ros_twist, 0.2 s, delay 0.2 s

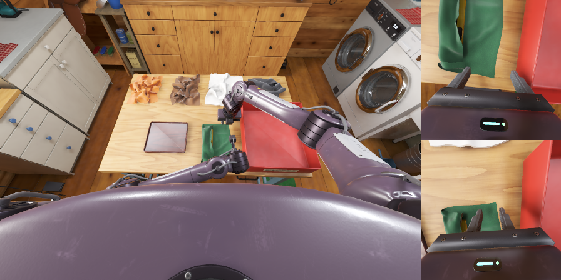R 575 -91 46, 20 0 -98, 0 -100 0, 38. L 354 -93 55, 34 0 -94, 0 -100 0, 92. Base. Head 0 63. Camera 119 -1 736, 45 0 -89, 0 -100 0

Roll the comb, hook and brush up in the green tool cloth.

right_twist: {linear: {x: 0.005, y: -0.008, z: -0.006}, angular: {x: 0.00, y: 0.00, z: 0.00}}
right_gripper: {position: 0.035}
left_twist: {linear: {x: 0.011, y: -0.002, z: -0.016}, angular: {x: 0.00, y: 0.00, z: 0.00}}
left_gripper: {position: 0.079}
cmd_vel: {linear: {x: 0.000, y: 0.000}, angular: {z: 0.00}}
head: {pan: 0.00, tilt: 0.00}
